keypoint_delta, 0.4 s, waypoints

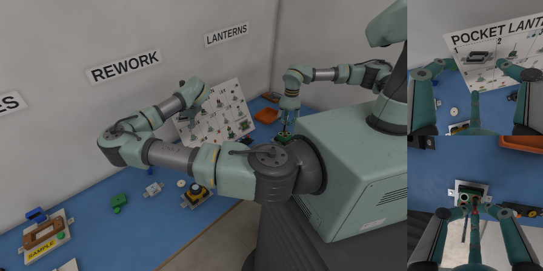R 343 611 816, 0 100 0, 95 0 31, 9, tips 0 -13 146, 11 6 146, -11 6 146. L -124 473 741, -29 74 60, 66 -30 69, 87, tips 0 52 147, 45 -25 147, -45 -26 147. Base. Camera 717, -6 63 78, 100 10 0

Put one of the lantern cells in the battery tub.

R501512500509500504492500498t500510495i488492493m512493493 L500500500503499503497502497t500500500i500500500m499500500 B500500500
